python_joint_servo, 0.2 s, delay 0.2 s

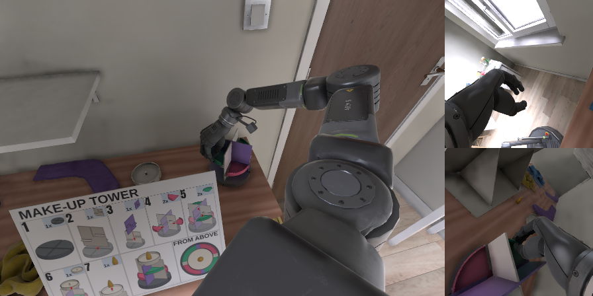R joints 79 84 -103 89 131 -51 -83, 374 -439 127, 3 0 -100, 43 90 1, 0, tips 15 44 123, 25 58 127, 7 58 128, -10 42 58, -21 41 53. L joints 133 31 -137 68 101 -115 120, 480 396 452, -12 1 -99, 30 -95 -5, 21, tips 15 -29 125, 24 -65 125, 6 -65 125, -10 -40 66, -21 -39 59. Torso joints 361. Base. Head -52 45. Camera 43 -61 675, 43 -56 -71, -79 -61 1
right.servo_j([1.372, 1.470, -1.798, 1.556, 2.281, -0.892, -1.443])
right.gripper.move(0.000)
right.move_thumb(0.015, 0.044, 0.123)
right.move_index(0.025, 0.058, 0.127)
right.move_middle(0.007, 0.058, 0.128)
right.move_ring(-0.010, 0.042, 0.058)
right.move_little(-0.021, 0.041, 0.053)
left.servo_j([2.327, 0.536, -2.395, 1.189, 1.770, -2.007, 2.101])
left.gripper.move(0.021)
left.move_thumb(0.015, -0.029, 0.125)
left.move_index(0.024, -0.065, 0.125)
left.move_middle(0.006, -0.065, 0.125)
left.move_ring(-0.010, -0.040, 0.066)
left.move_little(-0.021, -0.039, 0.059)
torso.move(0.361)
base.move(0.000, 0.000, 0.000)
head.move(-0.910, 0.790)

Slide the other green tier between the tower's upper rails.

right.servo_j([1.373, 1.469, -1.795, 1.567, 2.263, -0.893, -1.421])
right.gripper.move(0.004)
right.move_thumb(0.015, 0.040, 0.123)
right.move_index(0.024, 0.063, 0.127)
right.move_middle(0.007, 0.061, 0.127)
right.move_little(-0.022, 0.041, 0.052)
left.gripper.move(0.022)
left.move_thumb(0.015, -0.028, 0.124)
left.move_index(0.024, -0.066, 0.125)
left.move_middle(0.006, -0.066, 0.126)
